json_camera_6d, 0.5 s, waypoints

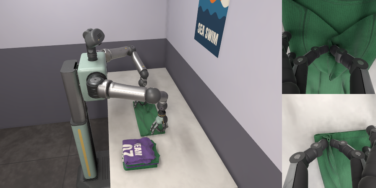R 161 288 1606, 2 87 50, -99 9 -12, 1, tips 0 -11 144, 23 77 145, 0 8 145, -23 78 145. L 19 98 1898, 2 84 54, 99 -9 12, 0, tips 0 11 144, 23 -78 145, 0 -7 145, -23 -78 145. Base. Camera 1939, -1 -84 -54
{"right": {"position": [0.161, 0.288, 1.606], "rotation": [0.145, 0.492, -0.859, -0.989, 0.090, -0.115], "gripper": 0.001, "thumb": [0.000, -0.011, 0.144], "index": [0.023, 0.077, 0.145], "middle": [0.000, 0.008, 0.145], "ring": [-0.023, 0.078, 0.145]}, "left": {"position": [0.019, 0.098, 1.898], "rotation": [-0.152, -0.530, 0.834, 0.988, -0.095, 0.120], "gripper": 0.000, "thumb": [0.000, 0.011, 0.144], "index": [0.023, -0.078, 0.145], "middle": [0.000, -0.007, 0.145], "ring": [-0.023, -0.078, 0.145]}, "base": [0.000, 0.000, 0.000]}

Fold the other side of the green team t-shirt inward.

{"right": {"position": [0.155, 0.289, 1.606], "rotation": [0.145, 0.492, -0.859, -0.989, 0.090, -0.115], "gripper": 0.007, "thumb": [0.000, -0.016, 0.145], "index": [0.023, 0.096, 0.134], "middle": [0.000, 0.014, 0.146], "ring": [-0.023, 0.095, 0.136]}, "left": {"position": [0.015, 0.098, 1.898], "rotation": [-0.152, -0.530, 0.834, 0.988, -0.095, 0.120], "gripper": 0.007, "thumb": [0.000, 0.016, 0.145], "index": [0.023, -0.094, 0.135], "middle": [0.000, -0.014, 0.146], "ring": [-0.023, -0.095, 0.135]}, "base": [0.000, 0.000, 0.000]}
